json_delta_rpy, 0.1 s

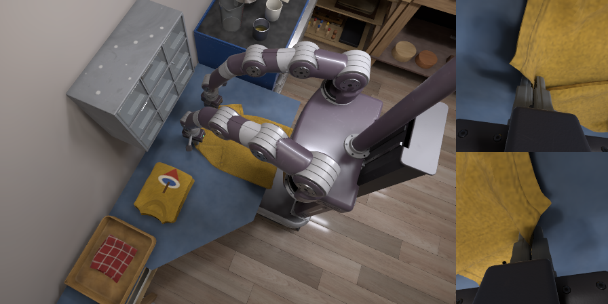R 558 -103 794, 0 0 -100, 99 -11 0, 6. L 553 96 792, -1 0 -100, -99 -10 1, 6. Base. Camera 220 451 1957, 14 -30 -94, -91 -42 0

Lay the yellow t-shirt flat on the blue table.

{"right": {"position": {"x": -0.3, "y": 0.0, "z": 0.3}, "grip": 0.06}, "left": {"position": {"x": -0.3, "y": 0.0, "z": 0.3}, "grip": 0.03}, "base": {"forward": 3.0, "left": 0.0, "turn_left": 0.0}}
